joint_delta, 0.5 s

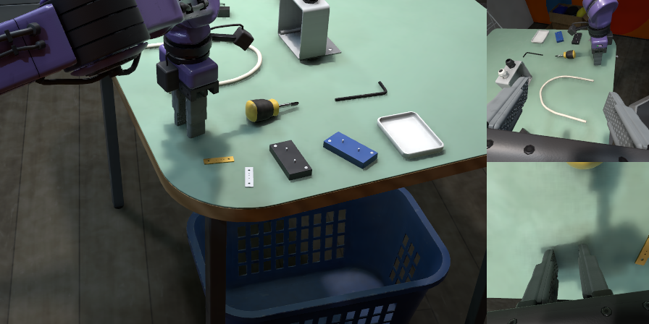R joints 106 -4 59 73 95 77 26, 497 74 12, 0 0 -100, 33 -95 0, 28. L joints 133 99 66 101 -15 -91 129, 461 388 267, 38 -77 -51, -92 -26 -30, 94. Torso joints 720. Camera 304 -937 746, 21 76 -62, 97 -25 2

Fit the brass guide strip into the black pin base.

R538568498554504510581499 L500499500500500500500500
